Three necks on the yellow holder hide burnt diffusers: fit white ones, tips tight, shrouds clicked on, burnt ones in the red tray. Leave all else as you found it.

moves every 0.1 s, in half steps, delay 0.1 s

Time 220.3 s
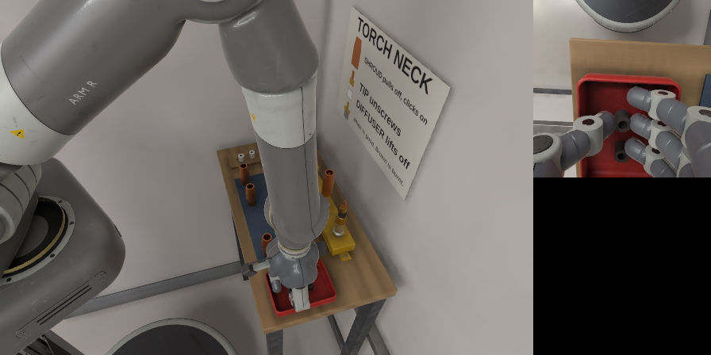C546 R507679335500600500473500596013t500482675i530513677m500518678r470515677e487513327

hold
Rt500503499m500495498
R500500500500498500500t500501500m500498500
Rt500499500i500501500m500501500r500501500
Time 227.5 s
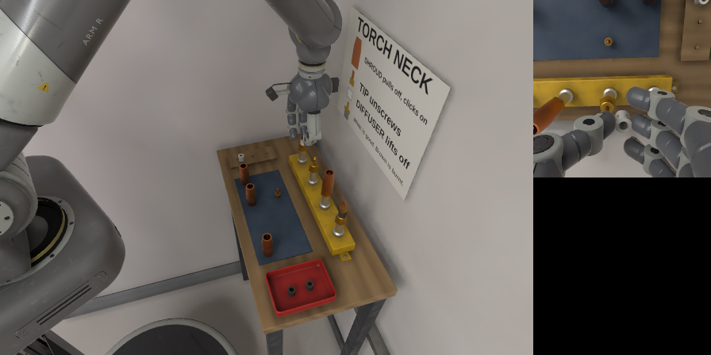C546 R522639418499600500481500598013t500482675i530513677m500518679r470513677e470508361

R512530491
R501518498
hold
hold
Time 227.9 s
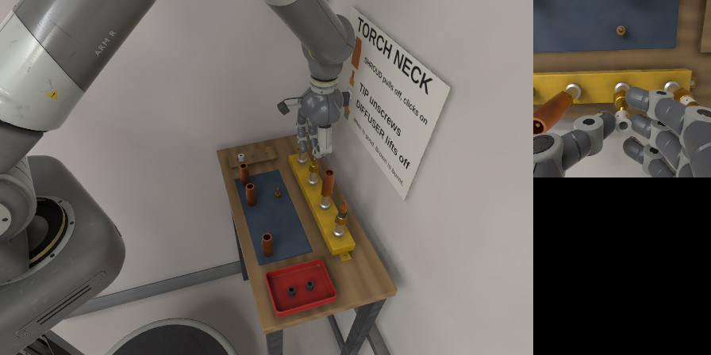C546 R526645414499600500481500598013t500482675i530512677m500518679r470513677e474512360

hold
R499506502
R497512501
R498518499
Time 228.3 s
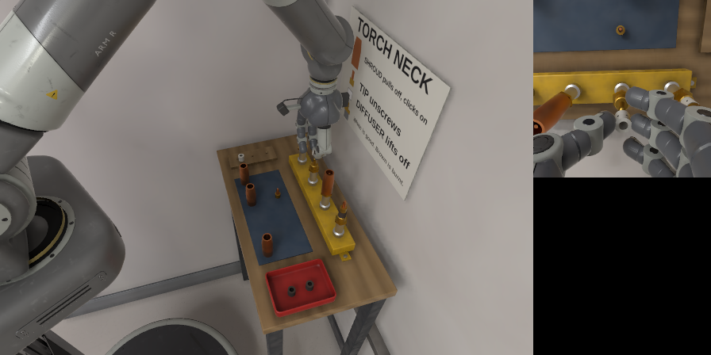C546 R526646414500600500481500598013t500482675i530512677m500518679r470513677e474512361

R500520500
R500522500
R500524500
R500524500
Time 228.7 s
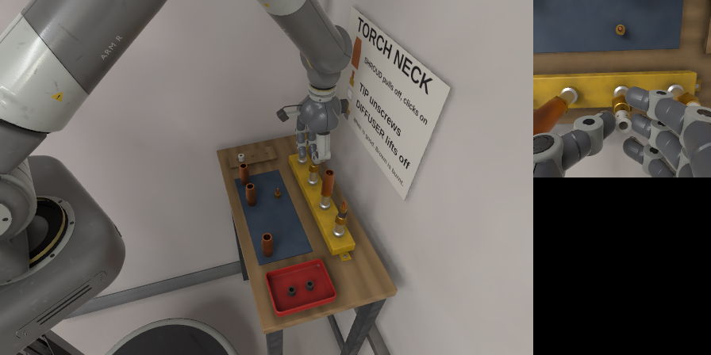C546 R526651414499600500482500598013t500482675i530512677m500518679r470513677e475515362

R500522500
R500512500
hold
hold
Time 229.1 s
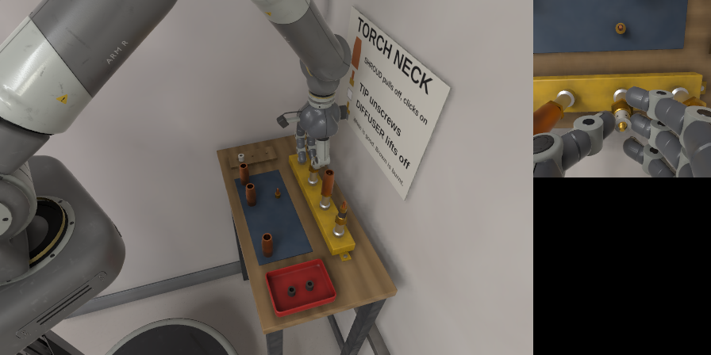C546 R526654414500600500481500598013t500481676i530512677m500518679r470513677e476517363

Rt500504499m500493498
R500502500500498500500t500501500m500498500
Rt500499500i500501500m500501500r500501500
R498498499500502500500t500498500i500503500m500502500r500503500
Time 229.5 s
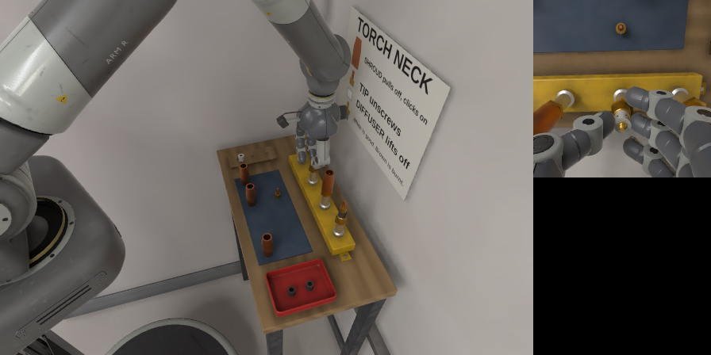C546 R526654414500600500481500598014t500481676i530512677m500518679r470513677e476517363

R496480500500502500500t500497500i500504500m500504500r500504500
R486462497t500496500i500505500m500504500r500505500
R453464485506496501500t500494500i500509501m500505500r500508501
R418484474510490503500t500501500i500503501m500498499r500502501
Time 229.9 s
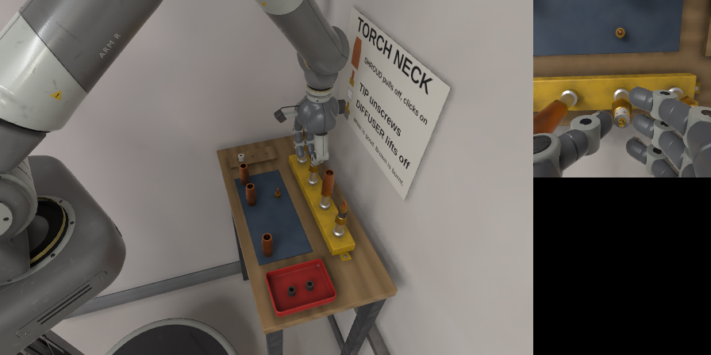C546 R523649414500600501481499598021t500478676i530516677m500522679r470517677e474514362

R405514469512490502500t500502500r500501501
R407546473511492504500i500499500
R437574481507494504500
R469588489503496502500
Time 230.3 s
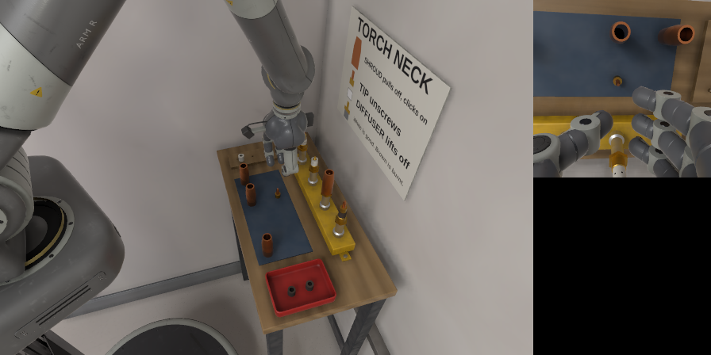C546 R503655408497600509474491596019t500478676i530519678m500520678r470519678e471505355

R489576496m500499500
R497550498
R500522500
hold
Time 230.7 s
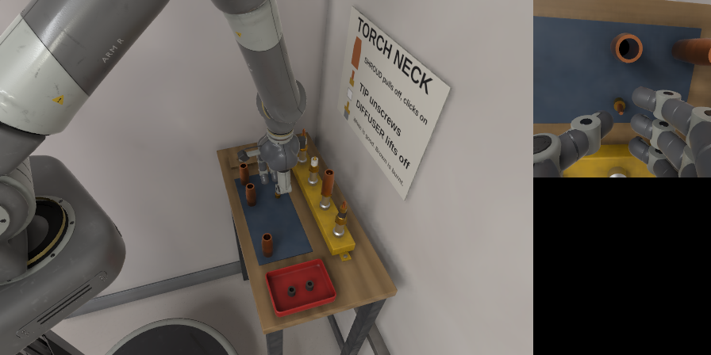C546 R501669407497599510473490596017t500479676i530519678m500519678r470519678e476514359

hold
hold
R499516502
R499532502
R499538502
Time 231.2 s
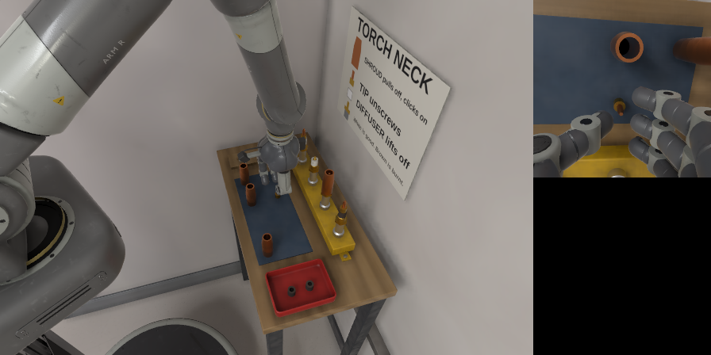C546 R501671407497599510473490596017t500479676i530519678m500519678r470519678e477516360

R500530500t500504500i500496500m500495500r500496500
R498516499500498500500t500505500i500495500r500495500
R500504500t500505500m500494500r500495500
Rt500505500i500495500m500494500r500495500
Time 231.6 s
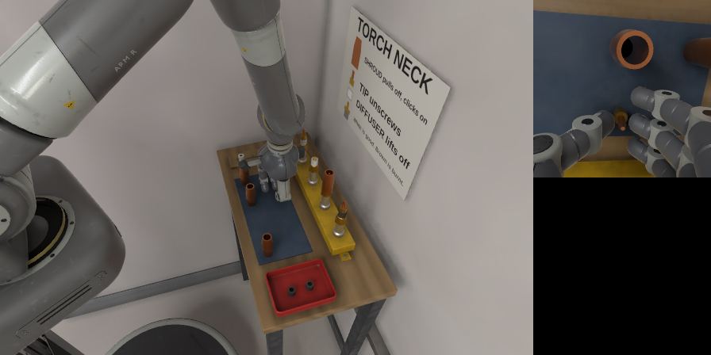C546 R501677407496599510473490596012t500481676i530516678m500516678r470517678e479520362

Rt500505500i500495500m500494500r500495500
Rt500502500i500495500m500494500r500495500
Rt500500499i500495500m500499499r500494500
Rt500503499i500500499m500497499r500499500
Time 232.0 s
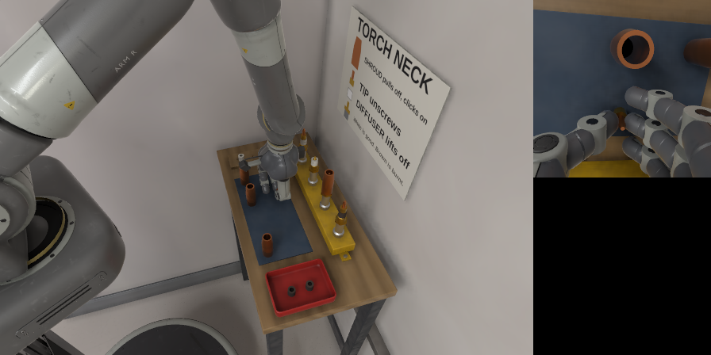C546 R501677407497599510473490596005t500484677i530511678m500512679r470511678e479520362

R500502500500502500500t500507498i500499499m500496498r500499499
Rt500510497i500499499m500494498r500499498
Rt500510496i500498499m500493497r500497498
R500500500i500497499m500492497
